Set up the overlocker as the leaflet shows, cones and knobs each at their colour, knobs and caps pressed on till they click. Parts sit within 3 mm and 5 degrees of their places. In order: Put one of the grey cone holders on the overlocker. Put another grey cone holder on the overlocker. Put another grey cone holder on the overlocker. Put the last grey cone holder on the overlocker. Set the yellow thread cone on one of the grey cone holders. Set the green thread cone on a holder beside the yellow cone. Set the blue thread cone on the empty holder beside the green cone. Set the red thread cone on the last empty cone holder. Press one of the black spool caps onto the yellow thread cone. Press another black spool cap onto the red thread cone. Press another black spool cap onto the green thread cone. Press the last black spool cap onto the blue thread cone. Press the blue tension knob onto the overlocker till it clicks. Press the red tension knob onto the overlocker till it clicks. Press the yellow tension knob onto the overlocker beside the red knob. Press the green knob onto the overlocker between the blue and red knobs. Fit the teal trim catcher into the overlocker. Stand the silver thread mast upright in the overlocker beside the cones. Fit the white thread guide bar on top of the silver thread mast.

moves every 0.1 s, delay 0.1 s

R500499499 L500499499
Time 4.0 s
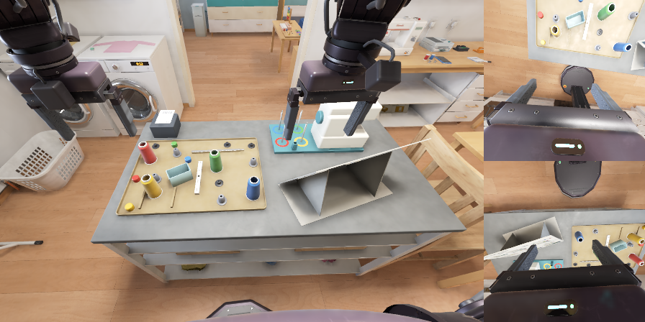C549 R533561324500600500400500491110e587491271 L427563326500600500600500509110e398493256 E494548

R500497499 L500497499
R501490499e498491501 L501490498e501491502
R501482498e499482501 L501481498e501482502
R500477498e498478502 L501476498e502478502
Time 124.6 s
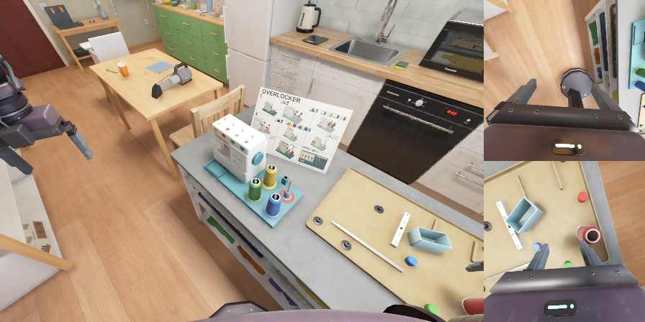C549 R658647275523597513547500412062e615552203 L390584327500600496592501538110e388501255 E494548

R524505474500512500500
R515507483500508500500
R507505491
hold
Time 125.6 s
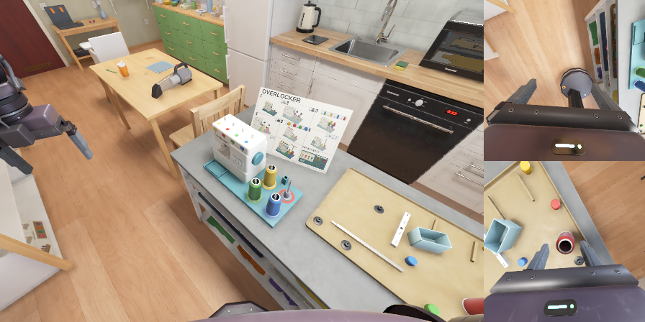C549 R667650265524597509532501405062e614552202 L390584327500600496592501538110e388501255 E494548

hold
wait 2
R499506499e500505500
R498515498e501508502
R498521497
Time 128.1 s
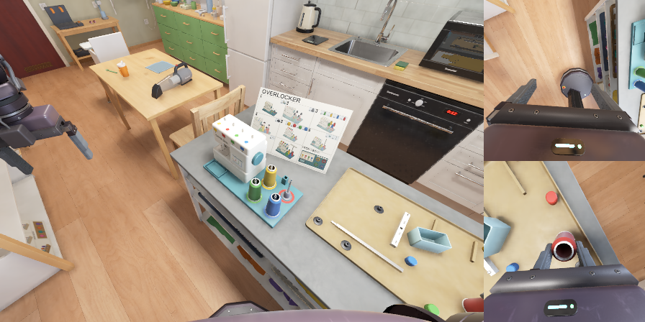C549 R667663264525597508532500405045e616556205 L390584327500600496592501538110e387501255 E494548

R497474500500499500500
R492463504500497501500
R486456509500495500500
R476458517500491500500e496490493
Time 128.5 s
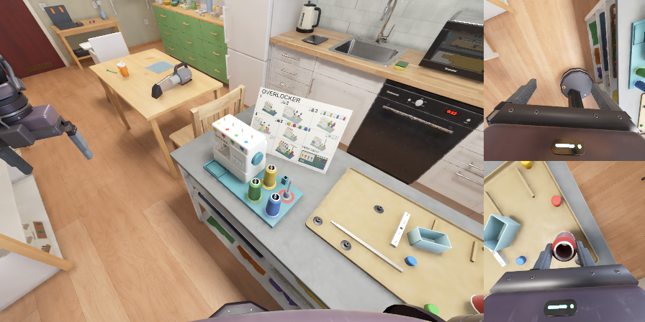C549 R665650266524597509534500406045e614553202 L390584327500600496592501538110e387501255 E494548

R467467524500487500500e498495497
R462478530500484500500e503496504
R458486532500483500500e506499508
R456489533500483501500
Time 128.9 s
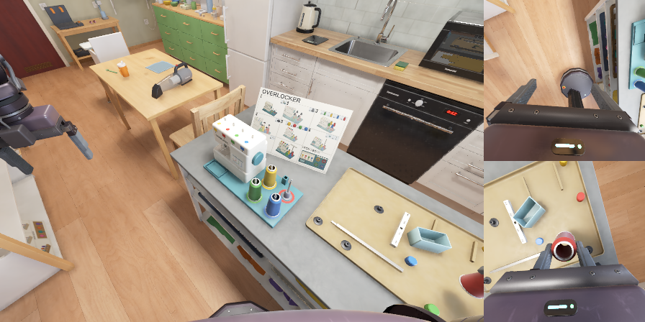C549 R650638277522597513553499415045e613549200 L390585327500600496592501538110e388501255 E494548

R457490532501482501500
R457490532501482500500
R456490532500483500500e512502523
R456490532500483500500e513504527
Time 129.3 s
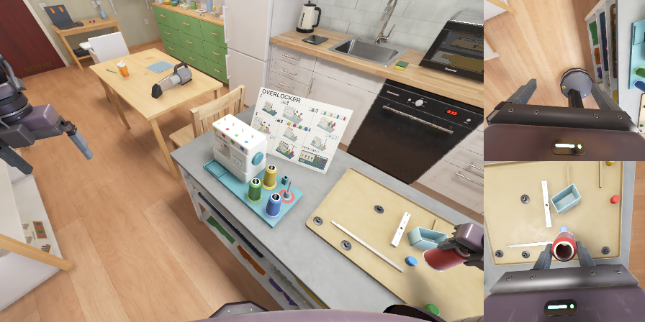C549 R631633292518597519574500433045e616549206 L390584327500600496592501538110e388501255 E494548

R457489532500482500500
R457489532500482500500e513494536 Le500501502
R456490531500483500500
R455490531500483501500
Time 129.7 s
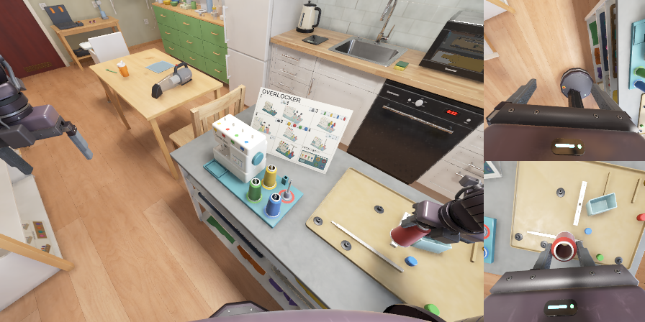C549 R612629307512597523589499455045e622548219 L390584327500600496592501538110e387501255 E494548

R456489532501483501500
R457490531500482500500
R457490531500482500500
R457489531501483500500
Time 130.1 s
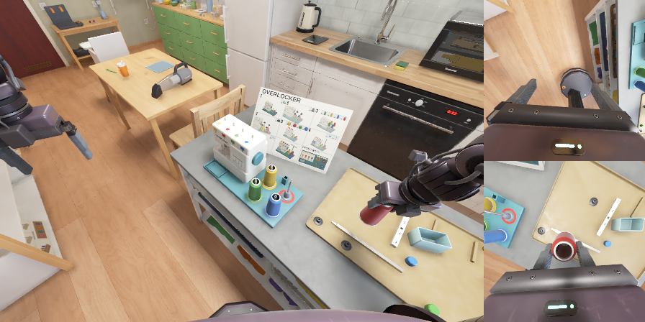C549 R593625321505597525598500481045e626549238 L390584327500600496592501538110e387501254 E494548

R456489531501483500500
R456489531500483500500
R457489531500483500500e487500552
R457490531501482500500e483497549
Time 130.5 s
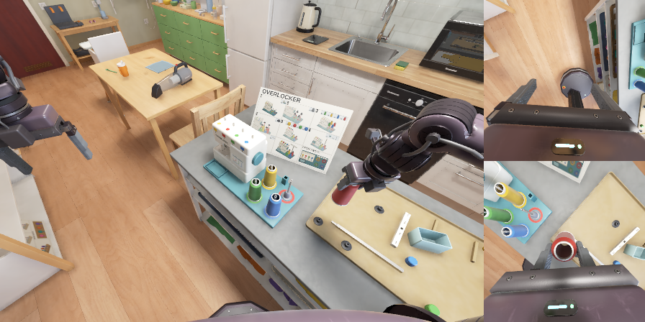C549 R574621336498597526600500507045e624551261 L390584326500600496592501538110e387501254 E494548

R456490530501482500500e479494547 Le502499503
R456491530500483500500e475487545
R457492530500483500500e473482542
R461502528501484500500e472490537
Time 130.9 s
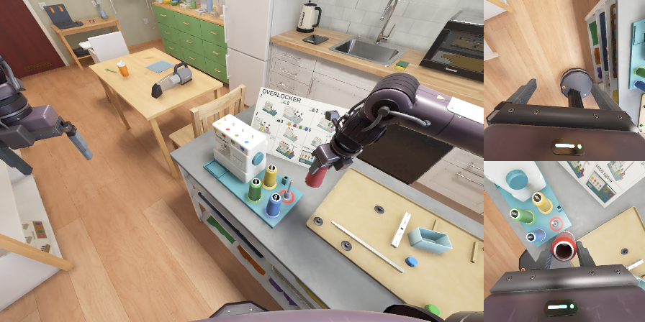C549 R554617350491597524594500534045e615548281 L391584326500600496592501538110e388500254 E494548

R466514524501486501500e475499530
R480521514500492501500
R494521504500497500500
R500513498
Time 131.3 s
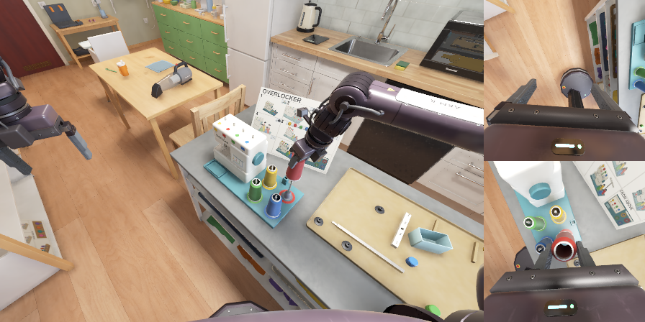C549 R543623359487597522587500549045e606546293 L391584326501600496592501538110e388500253 E494548

hold
R501499498
hold
hold
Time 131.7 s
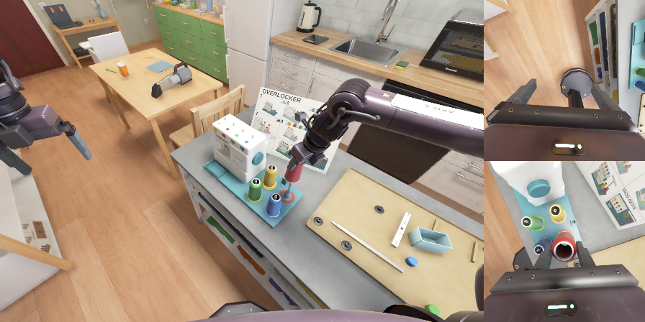C549 R542625359487597522587500550045e605547294 L390584326500600496592501538110e388501253 E494548

hold
R501500498
R502500498
hold
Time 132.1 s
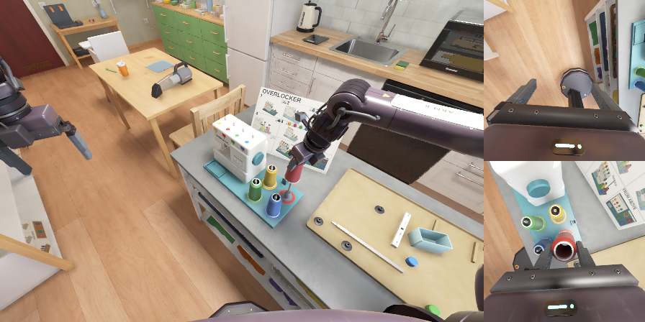C549 R543626359487597522587500550045e605547294 L391584326500600496592501538110e388500253 E494548

hold
hold
R501509499501500501500
R501520498
R501529498
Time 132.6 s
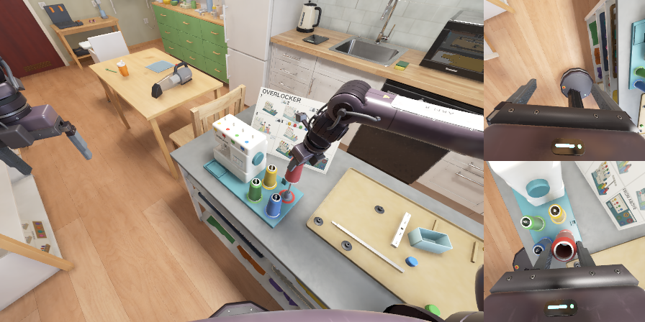C549 R543628359487596523587500550045e606548294 L391584326501600496592501538110e388501253 E494548

R501535499501500500500
R501537499
R501534498
R500527498
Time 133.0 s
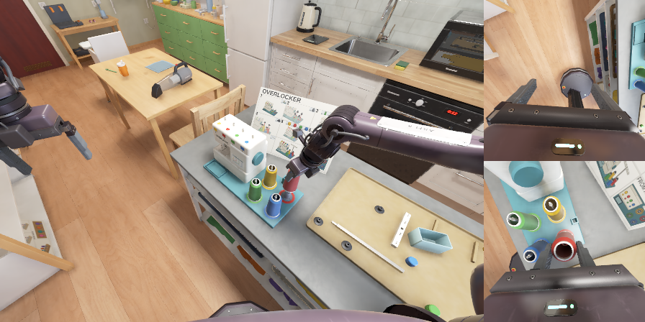C549 R543643359487596523587500550045e605554294 L391584326500600496592501538110e388501253 E494548

R500520499
R500517499
R500515499
R500512498e495504504
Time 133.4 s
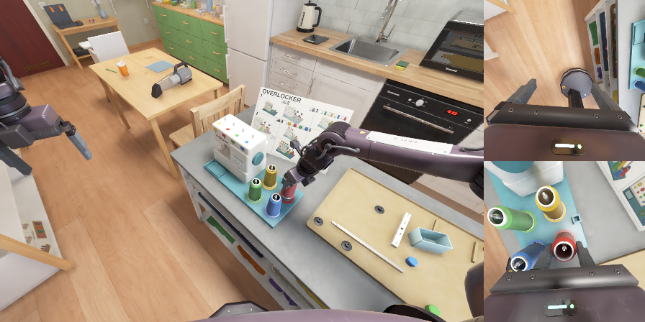C549 R543653359487596523587500550045e603558295 L391584326500600496592501538110e388501253 E494548

R500508499500500500512e497500503
R500504499
hold
hold
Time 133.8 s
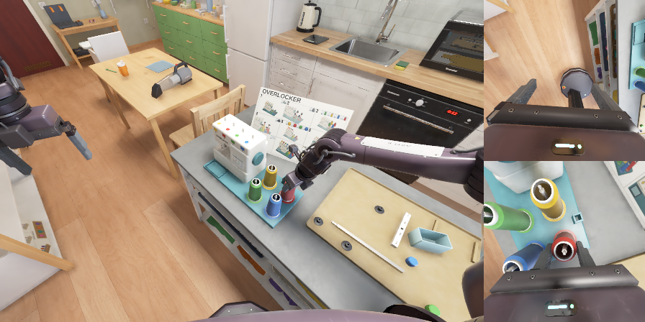C549 R543658359487596523587500550045e602559296 L391584326500600496592501538110e388501253 E494548

hold
hold
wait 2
R500489499
R500477499
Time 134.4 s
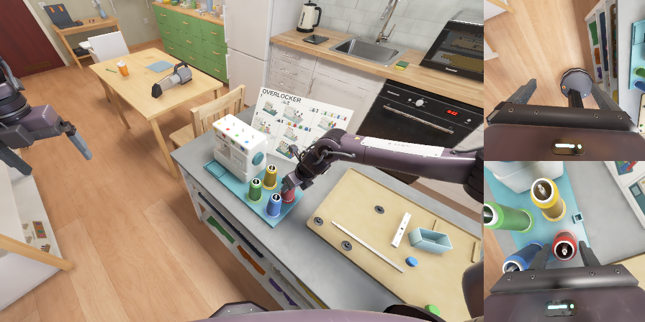C549 R543658359487596523587500550057e602559296 L391584326501600496592501538110e388501253 E494548

R501469499
R503468496500501500470
R515477486500506500500
R527492474499511500500
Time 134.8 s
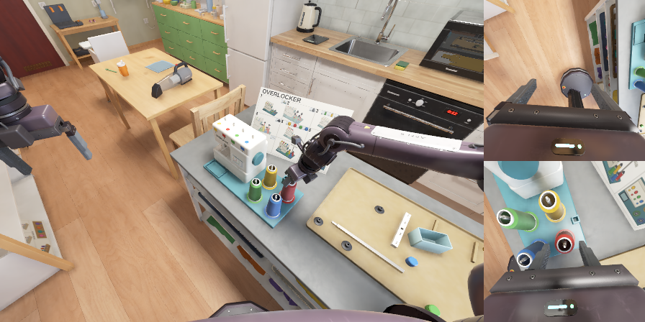C549 R543646358487596524587500549057e605555294 L391584326500600496592501538110e388501253 E494548

R535506467499514500500
R536514465499515500500
R536517464498516500500
R536518465498516499500
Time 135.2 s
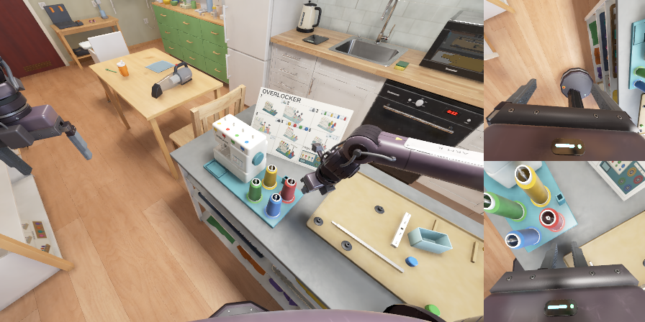C549 R557647345492597525595500531027e615555281 L390584326501600496592501538110e388501254 E494548

R536518465498515499500
R535518464499515500500
R535518464499515500500
R536517465498515500500
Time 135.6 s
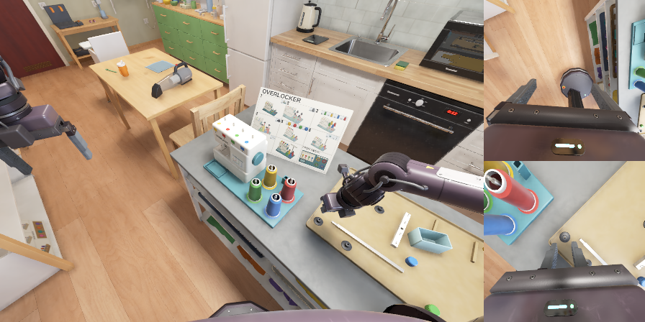C549 R573655330498597524600500507027e622555265 L390584326501600496592501538110e388501254 E494548

R533517467499514500500
R529518470499513500500
R522516478499509500500
R514513486500506500500
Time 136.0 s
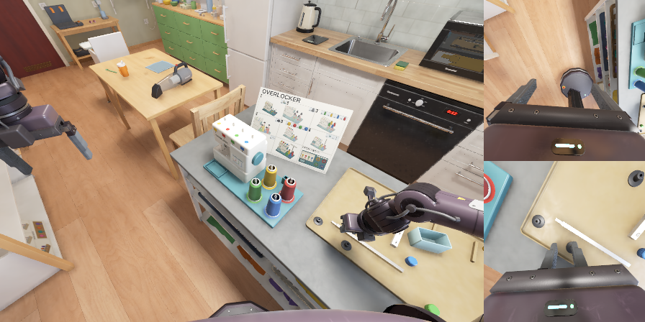C549 R587663316503598521599500485027e625553252 L390584326500600496592501538110e388501254 E494548

R506507493500503500500
hold
hold
hold
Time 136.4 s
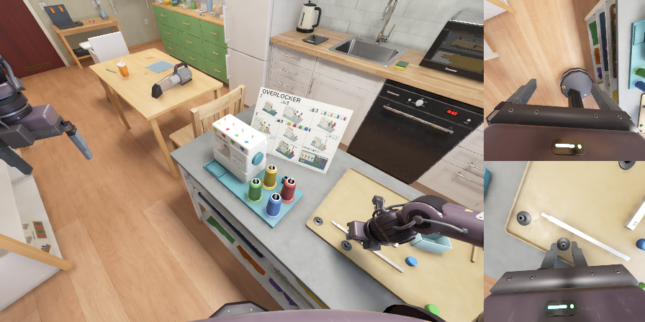C549 R591667312504598521598500480027e626553250 L390584327500600496592501538110e388501254 E494548

hold
hold
R499499499
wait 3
R498506497
R497513495
